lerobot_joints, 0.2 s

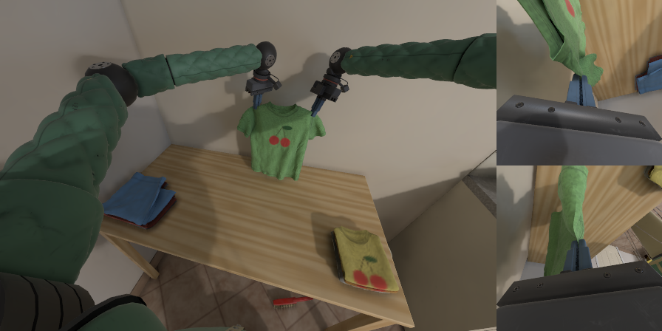R joints 109 24 -115 70 -46 81 -93, 920 -72 1221, -24 29 -93, -77 -64 0, 2. L joints 99 34 -92 85 85 -95 -81, 919 183 1230, 14 15 -98, -75 66 0, 2. Torso joints 788. Base. Camera 151 22 1554, 73 19 -66, 25 -97 0
{"right_j1.pos": 109.3, "right_j2.pos": 23.8, "right_j3.pos": -114.9, "right_j4.pos": 70.3, "right_j5.pos": -45.6, "right_j6.pos": 80.7, "right_j7.pos": -92.9, "right_grip.pos": 2, "left_j1.pos": 98.7, "left_j2.pos": 34.2, "left_j3.pos": -91.7, "left_j4.pos": 85.5, "left_j5.pos": 84.6, "left_j6.pos": -95.3, "left_j7.pos": -81.0, "left_grip.pos": 2, "t1.pos": 787.6, "forward.pos": 0.0, "left.pos": 0.0, "turn_left.pos": 0.0}

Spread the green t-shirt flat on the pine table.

{"right_j1.pos": 109.2, "right_j2.pos": 23.5, "right_j3.pos": -115.6, "right_j4.pos": 70.3, "right_j5.pos": -45.9, "right_j6.pos": 79.4, "right_j7.pos": -92.2, "right_grip.pos": 0, "left_j1.pos": 98.5, "left_j2.pos": 34.1, "left_j3.pos": -92.5, "left_j4.pos": 85.3, "left_j5.pos": 84.1, "left_j6.pos": -94.3, "left_j7.pos": -80.0, "left_grip.pos": 0, "t1.pos": 788.1, "forward.pos": 0.0, "left.pos": 0.0, "turn_left.pos": 0.0}
